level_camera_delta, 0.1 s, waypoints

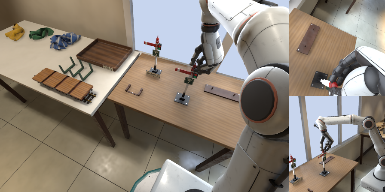R 254 449 530, -31 91 28, 70 42 -57, 12, tips 21 50 176, 33 81 177, 9 87 179, -14 61 80, -31 59 72. Base. Camera 738, 0 80 60, 100 0 0

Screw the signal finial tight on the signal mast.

R501500499499530501488t502523492i498493497m500485493r500500500l501499501 B500501500
